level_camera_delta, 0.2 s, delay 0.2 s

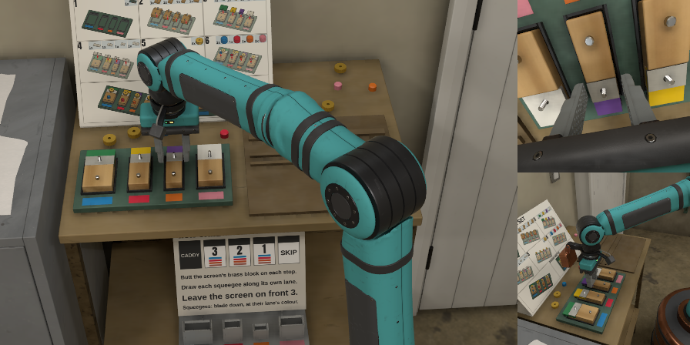R -179 1169 1285, 0 100 0, -100 0 -6, 40. Camera 1211, 0 69 73, 100 1 0

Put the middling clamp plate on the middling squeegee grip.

R516472506500500500500
